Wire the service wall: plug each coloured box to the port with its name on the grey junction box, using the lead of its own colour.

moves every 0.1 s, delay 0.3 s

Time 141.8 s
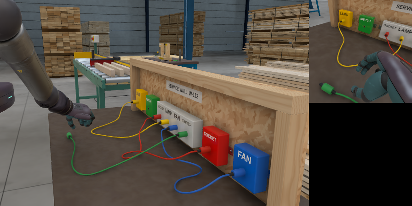C513 R423582510481585549582486555035t515522624i524572625m506572625r490540566l479539559e416488399

hold
hold
hold
R494502507500504500500
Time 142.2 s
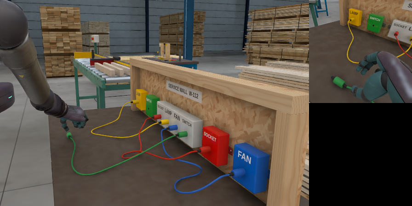C513 R417584512478585548579486559035t515522624i524572625m506572625r490540566l479539559e418491400

R489506514501508500500e517521516
R483512520501513500500e526537526
R482517521500516500500e529549531
R483519519499515500500
R486520515499512499500
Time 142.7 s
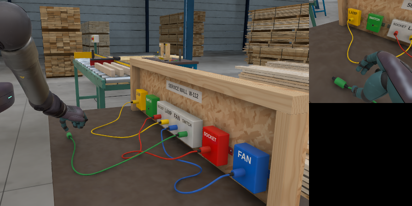C513 R415585514480585549581486556035t515522624i524572625m506572625r490540566l479539559e420493403

R490519511
R493517507t500504500i500496500m500495500
R496514503500501500500
R498510501t500504500i500495500m500495500
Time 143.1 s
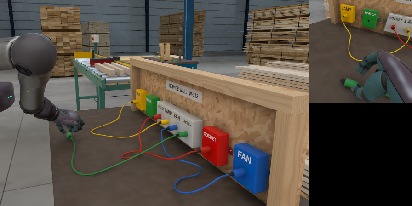C513 R410591521489585552590486542035t515522624i524572625m506572625r490540566l479539559e429510413

Rt500503500i500495500m500495500
Rt500503500i500495500m500495500
Rt500503500i500495500m500494500
Rt499503500i500495500m500494500
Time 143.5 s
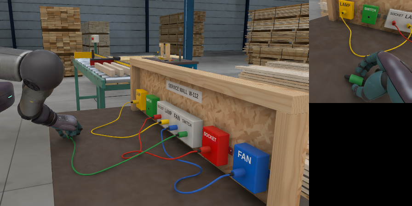C513 R409596522491585552591486539027t515526624i524568625m506567625r490540566l479539559e430518416

R499501500t499504500i500495500m500494500
Rt499499500i500495500m500499499
Ri500495500
Rt500509498i499496499m499494498
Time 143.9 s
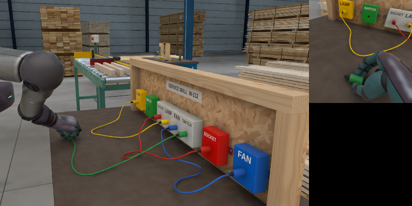C513 R409597522491585552591486539018t516529624i524561625m506562626r490540566l479539559e430518416

Rt501518495i498492497m499489496r500500497l500500498
R499499500t502526491i497488495m499486494
R501488502500501500500i498488495r500500497l501500497
R505475504500503500500t502525491i498487495m499486494r500500497
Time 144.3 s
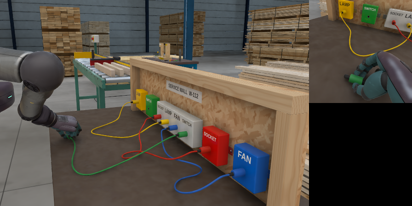C513 R409597523491585552591486539015t515530624i524559626m506560626r490540566l479539559e430518416

R510465508500508501500t502522493i498489496m500488495l501501498
R513463511500514501500t501518494i498492496m500490496r500500497l500500498e508486518
R516465514500519502500i498492497l500500498e510496523
R518469517500522502500r500501497l500500498e512505530
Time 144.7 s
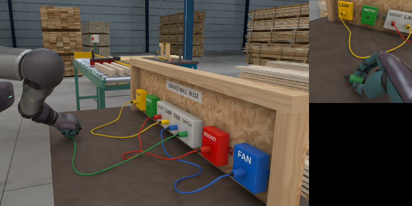C513 R410593523491585552592486538013t515531624i524558625m506559625r490540562l479539556e431516417

R522473519500523502500r500501497l500501498e512509535
R524477521500523502500t502521493i498490496m499489495l500501498
R526482522500523502500t501518494i498491497m499490496r500501498
R527485523500523502500l500501499
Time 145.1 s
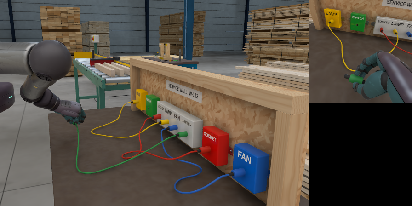C513 R416582528500585553597488519014t515530624i524558625m507559626r490540559l479539554e434512424

R528489524501523501500r500501499
R529492525501523501500r500502499l500501499e505516543
R530495525501524501500
R530497524501524502500
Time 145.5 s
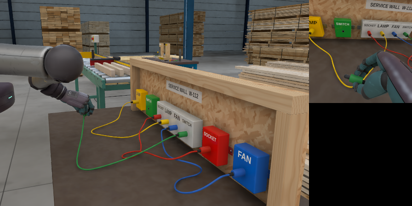C513 R426574536513585551599491489013t515531624i523558626m506559626r490542556l478541551e439516440

R531499524501523501500
R531500524501523501500
R531502523501523501500
R531503523502523501500e496497542
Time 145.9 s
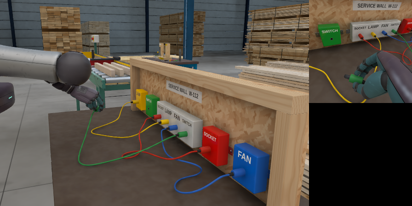C513 R436573544524585547593493465013t515531624i523558626m506559626r490543556l478542551e439520451

R531504522502523501500e496484542
R532505522502523501500e494477545
R532505522502523500500t502520493i498490496m499489495e491479547
R532505522502523500500t502523492i498489495m499487494
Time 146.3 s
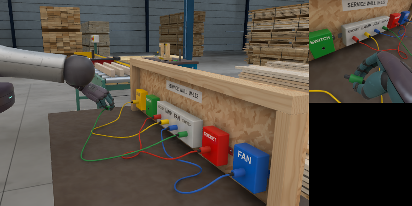C513 R448574552535585540580495441013t515531624i523558626m506559626r490543556l478542551e438523465

R533505522502523500500t502525491i498487495
R533506521502523501500
R534507519502521501500t502523492i498489496m500488494
R534508518502518500500t502525490i498488495m500487493
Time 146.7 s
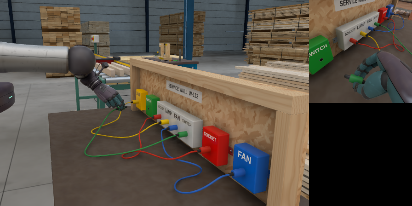C513 R459576560544584531561497421013t515531624i523558625m506559626r490543556l478542551e436516481

R533508515501512499500
R529506512501506499500
R520503507t502525491
hold
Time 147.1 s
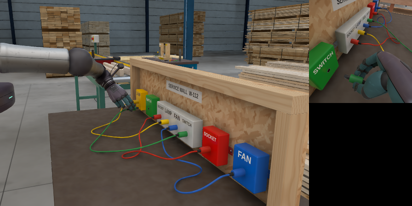C513 R471579567549585520539499408013t515531624i523558625m507559626r490543556l478542551e430519495

Rt502522493i498490497m498488495
R500499499t501518494i498492497m498490496
hold
Rt502520493i498491496m499489495
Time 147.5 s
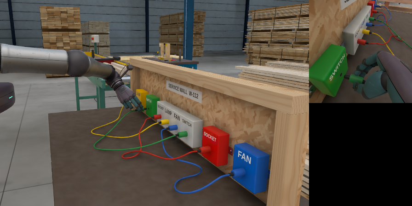C513 R479581570551584518534500406013t515531624i524557625m508559626r490543556l478542551e426521502

R500498500500501500500t502521493i498490496m499488495
R502498500500501501500
R505498502m500488494
R507498502
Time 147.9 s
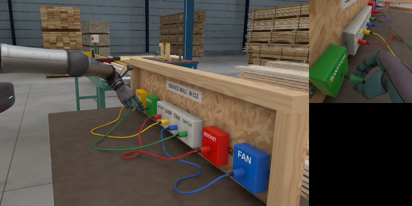C513 R480581570551584518534500406013t515531624i524558625m506560626r490543556l478542551e426521502

R508498503
R508499502500501500500
R509500502500502500500
R509500503500503499500t502523492i498489496
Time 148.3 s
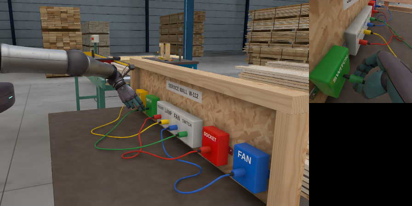C513 R482581571550585518533500406013t515531624i524558625m507559626r490543556l478542551e424521504

R510500504500503499500t503526490i498488495m498486493
R509500504500503499500t504529489i497486495m498484493
R510500504t506530488i497486494m499483492
R511500504501502500500
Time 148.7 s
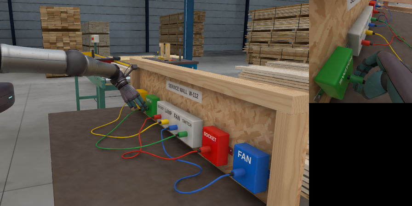C513 R484581572550585517532500405013t514531624i524558625m507559626r490543556l478542551e422521507

R511501503t507530488
R512501504
hold
hold
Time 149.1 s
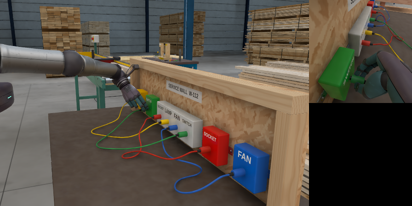C513 R485581573551585514528499404012t511532624i523557625m506560626r490543556l478542551e418522511

hold
hold
R502501499
R497500497500500500500
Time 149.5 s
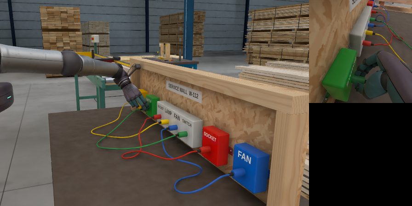C513 R487580573550585514527500404012t510532623i523558625m506561626r490543556l478542551e416522513

R497500497
hold
hold
hold
Rt504523492i498489496m499487494
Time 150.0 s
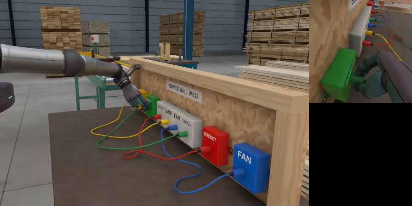C513 R486580573550585514527499404012t512532624i523557625m507560626r490543556l478542551e419521511

R501500499t501508498i499496499m500495498
Rt500499500i500501500m500501500
Rt500497500i500503500m500503500
Rt501496500i500505500m500505500
R499498499t502489500i500513500m500513499r500498504l501499504
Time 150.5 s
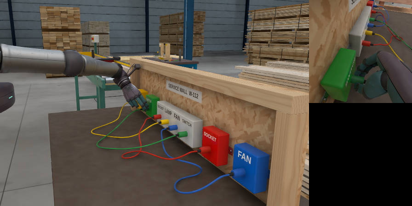C513 R486580573550585514528500404014t511531624i523558625m507561626r490543556l478542551e419521511

R493490497t503491500i500512500m500509499l500499503
R486480494t502496500i501508500r500498507l501498506
R477469489500499501500t502501500i501502500r500499504l500499503
R469463485500498502500t501496500i500506500m500505500r500500504l500500503e523482471
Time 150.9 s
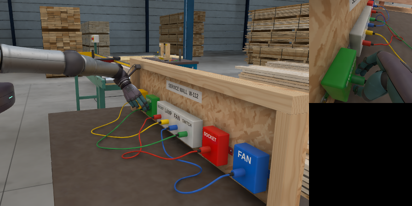C513 R486580573550585514527499404031t513523624i523567625m507570626r490542558l478541553e418522512

R461459483499496503500t501487500i500514500m499513500r500500502l500500502
R456460482499495504500r500500502
R453461481499495504500r500500502
R453465480499495504500i500502500l501500501
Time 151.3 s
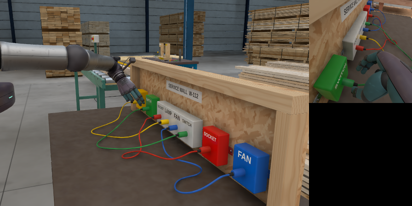C513 R477569569549586515530500404047t515516624i524578625m507578625r490541564l478540557e426515501

R459469482498496503500r500499501e498429489
R467475485498497503500e492423494
R479483489e489436500
R488491492
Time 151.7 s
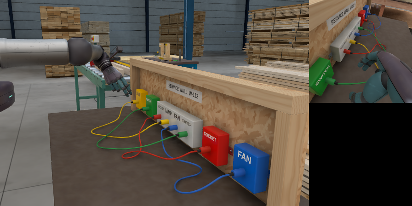C513 R463558564544588517535500406062t515508624i524586625m506585625r490541566l479540559e431510494

hold
hold
hold
hold
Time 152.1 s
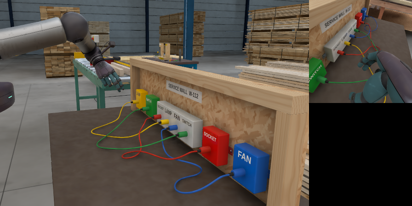C513 R456553561543589516537500407063t515508624i524586625m506585625r490540566l479540559e429489492

hold
hold
hold
hold
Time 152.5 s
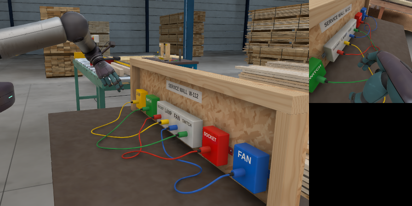C513 R456553561542589516537500407063t515508624i524586625m506585625r490540566l479540559e429489492

hold
hold
hold
hold
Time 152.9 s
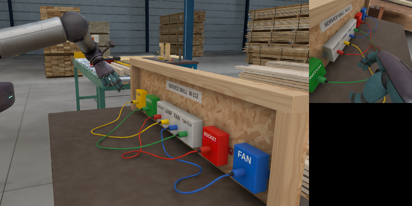C513 R456553561542589516537500407063t515508624i524586625m506585625r490540566l479540559e429489492

done
